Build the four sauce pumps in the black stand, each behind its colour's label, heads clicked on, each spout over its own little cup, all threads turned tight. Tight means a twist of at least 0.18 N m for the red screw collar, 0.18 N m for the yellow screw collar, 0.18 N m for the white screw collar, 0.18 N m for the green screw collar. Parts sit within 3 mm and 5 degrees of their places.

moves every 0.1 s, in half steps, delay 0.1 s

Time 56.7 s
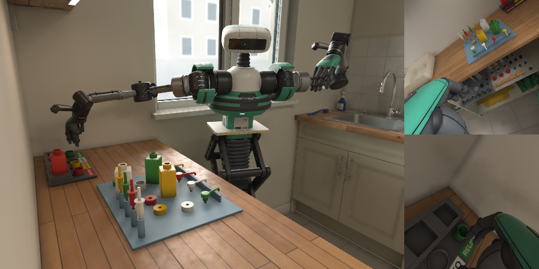C514 R358581535499600500427499569042t515518624i524576626m506575626r490541563l478540557e421534591 L619522537500600500575500566096t515512623i521394624m504394625r487393622l472396602e671517613

R580470432500462497500r500500502
R578474433500462497500
R576476437501462498500r500500501l501500501e499502494
R575478438501460498500
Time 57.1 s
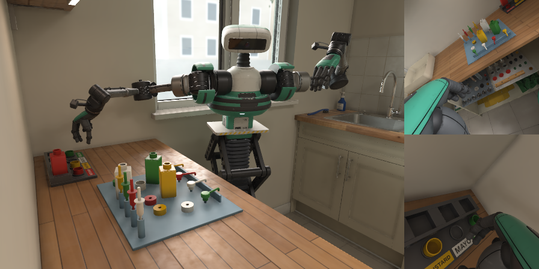C514 R375575521499600500411499546042t515518624i524576626m506576626r490541565l478540559e421532592 L619522537500600500575500566096t515512623i521394624m504394625r487393622l472396602e671517613

R575480438500460497500
R575482441500462497500l500499501
R575482441498462499500
R576482444498462499500
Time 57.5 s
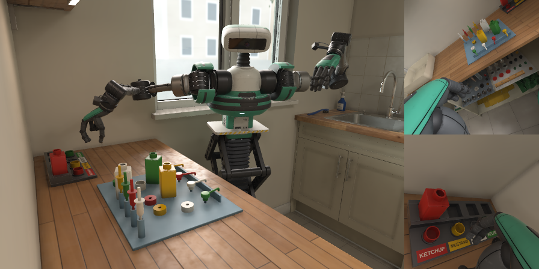C514 R391571509500600501402500518042t515518624i524576626m506576626r490540566l478539560e420532590 L619522537500600500575500566096t515512623i521394624m504394625r487393622l472396602e671517613

R577484445500462500500e496500472
R580486445500462500500
R582488446500462497500
R583488447500462497500
